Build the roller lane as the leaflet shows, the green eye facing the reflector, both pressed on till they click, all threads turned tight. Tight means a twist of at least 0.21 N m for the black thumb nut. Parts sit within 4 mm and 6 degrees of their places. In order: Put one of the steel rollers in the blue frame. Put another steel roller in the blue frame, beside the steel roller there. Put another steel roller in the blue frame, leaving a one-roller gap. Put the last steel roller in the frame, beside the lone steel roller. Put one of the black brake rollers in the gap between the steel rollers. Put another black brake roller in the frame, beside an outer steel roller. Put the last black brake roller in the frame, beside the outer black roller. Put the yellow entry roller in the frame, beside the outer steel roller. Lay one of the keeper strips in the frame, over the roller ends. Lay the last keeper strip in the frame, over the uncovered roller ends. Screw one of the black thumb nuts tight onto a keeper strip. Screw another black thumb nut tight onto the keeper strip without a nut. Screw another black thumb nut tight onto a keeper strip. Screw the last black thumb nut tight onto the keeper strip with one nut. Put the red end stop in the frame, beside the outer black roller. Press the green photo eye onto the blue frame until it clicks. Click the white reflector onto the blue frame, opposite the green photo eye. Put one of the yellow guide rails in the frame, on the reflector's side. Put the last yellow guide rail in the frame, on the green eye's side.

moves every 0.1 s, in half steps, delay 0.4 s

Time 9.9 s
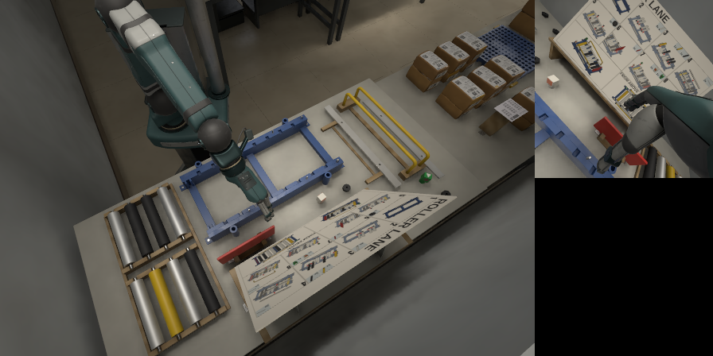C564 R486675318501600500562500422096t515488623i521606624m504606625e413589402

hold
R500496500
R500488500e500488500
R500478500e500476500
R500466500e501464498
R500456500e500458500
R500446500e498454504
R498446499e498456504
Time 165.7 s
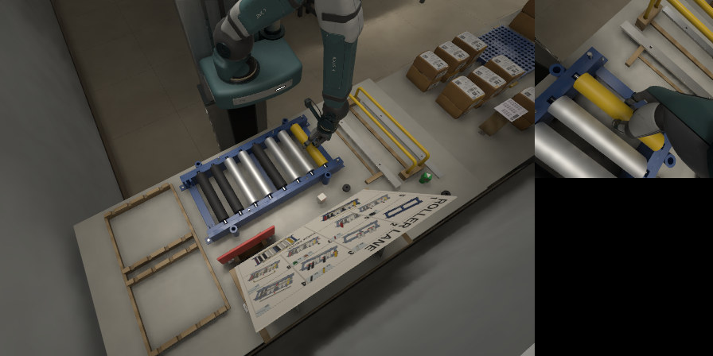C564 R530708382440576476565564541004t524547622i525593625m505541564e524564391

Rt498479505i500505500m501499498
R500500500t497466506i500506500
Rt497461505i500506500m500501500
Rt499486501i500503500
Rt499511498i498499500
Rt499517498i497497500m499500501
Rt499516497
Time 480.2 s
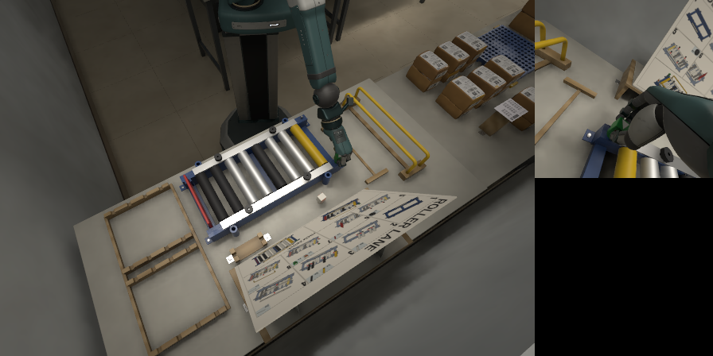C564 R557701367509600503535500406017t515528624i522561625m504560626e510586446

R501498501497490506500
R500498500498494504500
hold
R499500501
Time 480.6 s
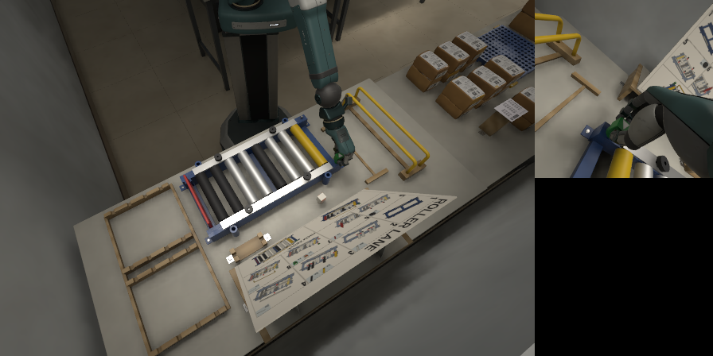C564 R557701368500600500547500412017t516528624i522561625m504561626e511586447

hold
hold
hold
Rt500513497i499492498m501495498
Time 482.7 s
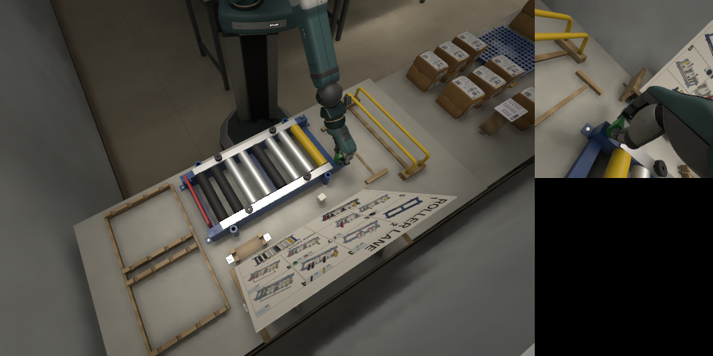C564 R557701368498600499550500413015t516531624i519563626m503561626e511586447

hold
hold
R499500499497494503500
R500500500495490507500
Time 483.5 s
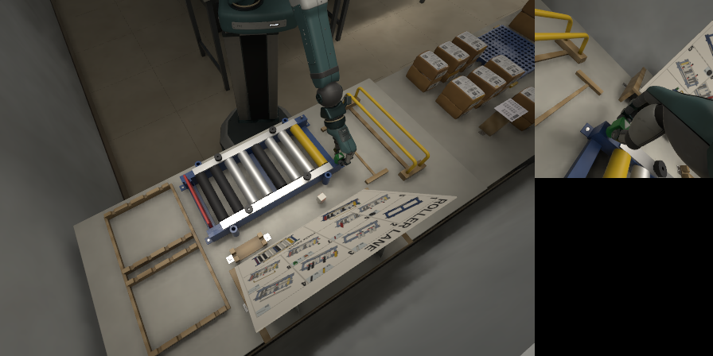C564 R557701368497600497552499415016t514531624i519562625m505562626e511586447

hold
R499500499499498501500
hold
R496500498
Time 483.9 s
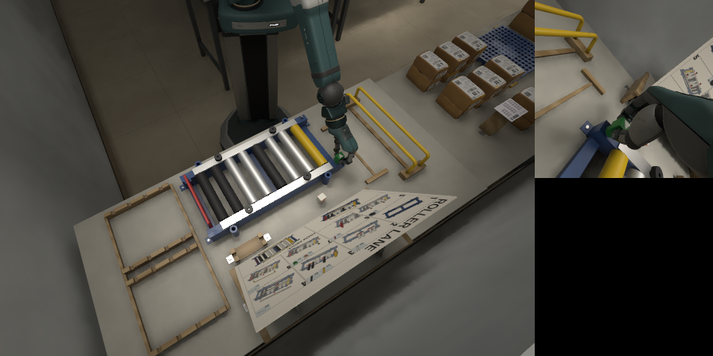C564 R558701368493600495558500419016t514531624i519562625m505562627e511586447

hold
hold
R497504497
R497510497
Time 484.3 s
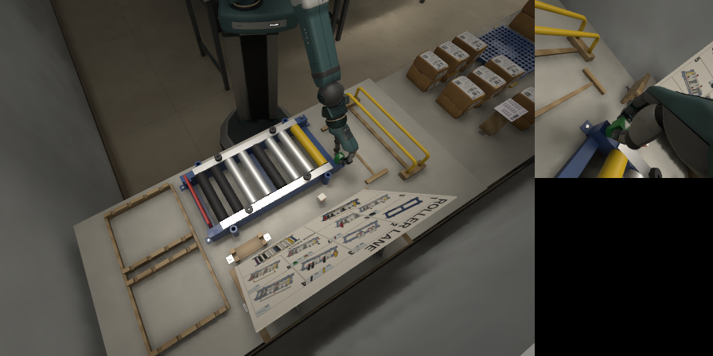C564 R558701368492600494559500419016t514531624i519562625m505562627e512586447

R496514498
R496520498
R496524498
R496528498
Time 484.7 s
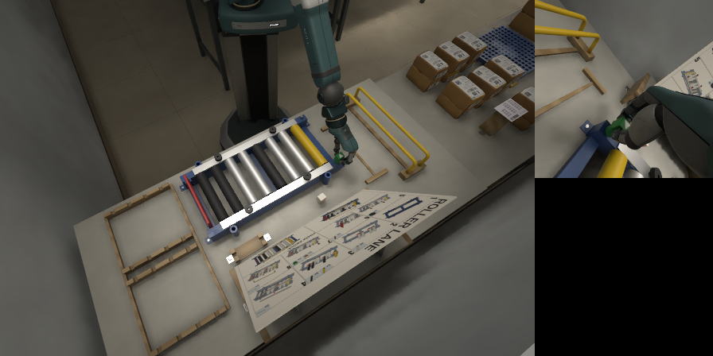C564 R558701368492600494559500419016t514531624i519562625m505562626e512586447

R496532498
R496534498
R496534498
hold
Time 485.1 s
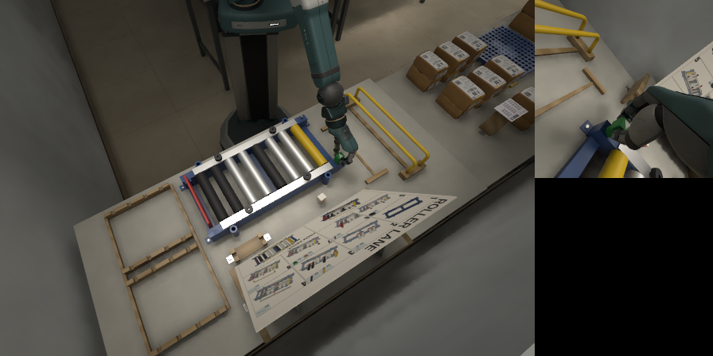C564 R558701368493599493559499419015t514531624i519561625m505561626e512587447

hold
R496522498
R496512498
R497506500
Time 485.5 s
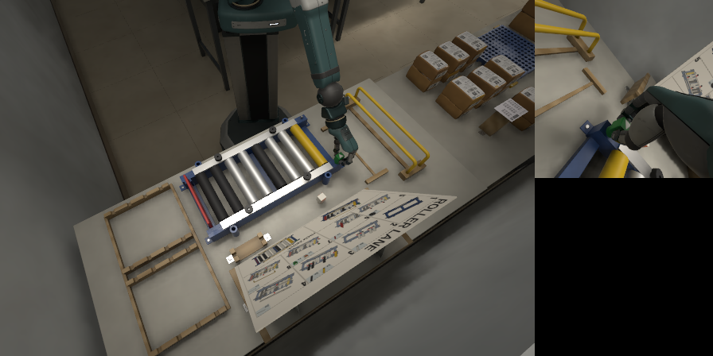C564 R558702368493599493559499419015t514530624i519561625m505561626e512588446

R497500500
R496500498
hold
hold
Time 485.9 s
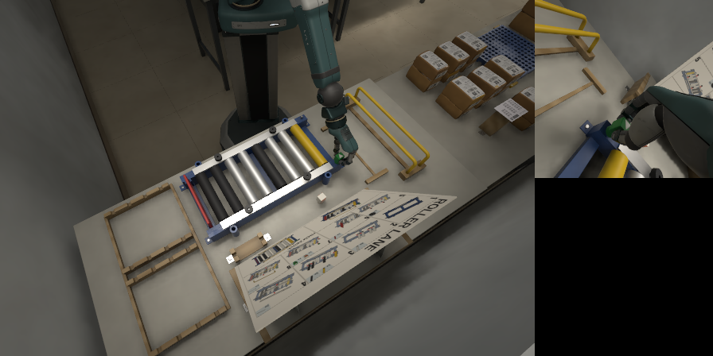C564 R558701368492599494559499419016t514530624i519561625m505561626e512587447

Rt502505500i502499500m499497499
Rt502510498i502496499m499496498
R497500500t502515497i501493498m500494498
R497498500
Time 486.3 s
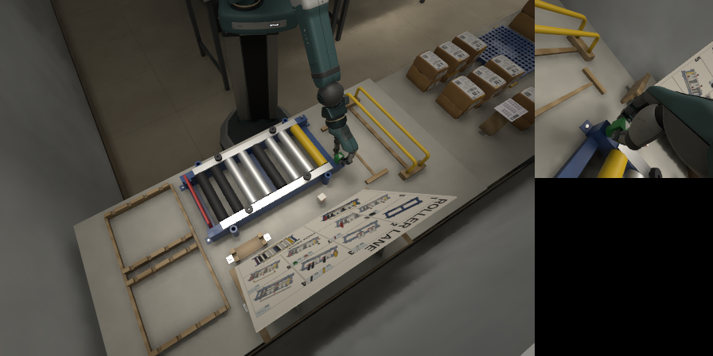C564 R558701368492600494559500419016t513530624i519561625m505561626e512586447

hold
R499498499m500494497
hold
hold
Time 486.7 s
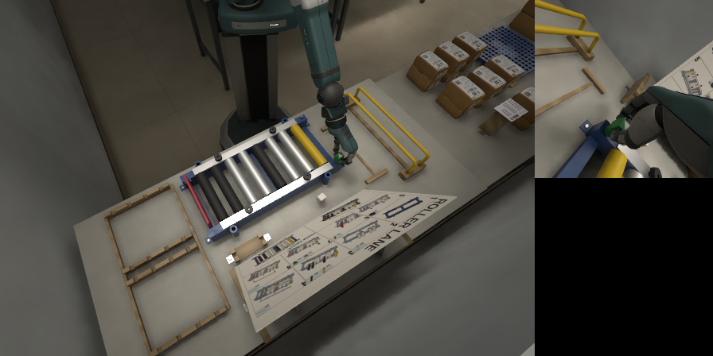C564 R557701368492600494559500419017t515530625i521562625m504561626e511586447

R499498499
hold
R499496499
hold
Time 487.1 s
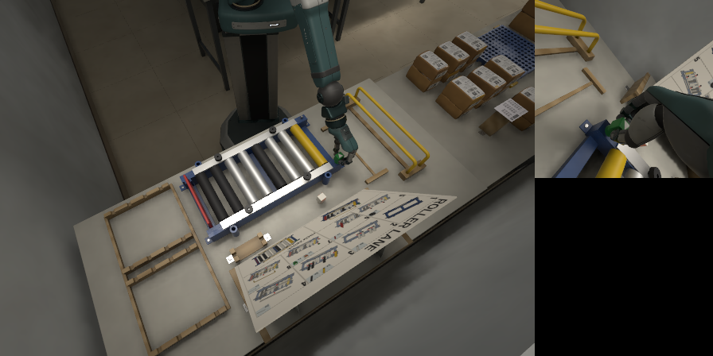C564 R557701368492600494559500419017t515530625i521562625m504562626e511586447

hold
hold
R500498500t499515496
hold
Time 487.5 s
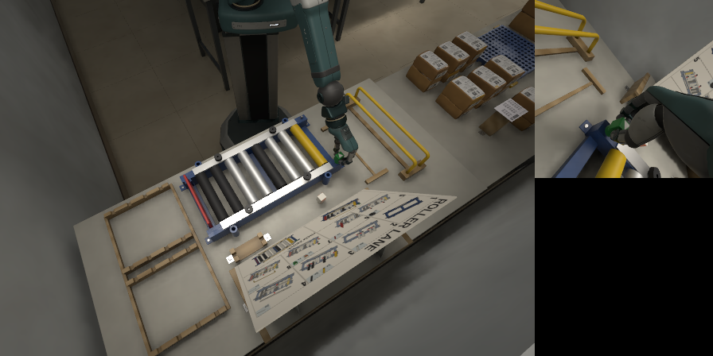C564 R557700368492600494559500419017t515530625i521562625m504561626e511586447

R497496500
R497498500
hold
hold
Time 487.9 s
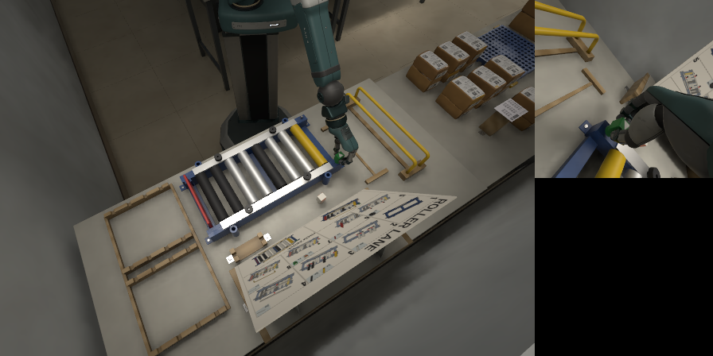C564 R558700368492600494559500419017t514530625i521562625m504562626e511586447

hold
hold
R499506499
R499510499
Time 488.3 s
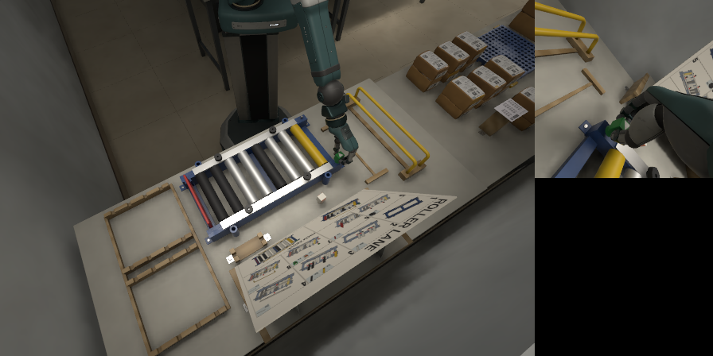C564 R557700368492600494559500419017t514530625i521562625m504562626e511585447

hold
hold
hold
R499502499t501523492i499487496m500491497
Rt503533486i499480492m500488495
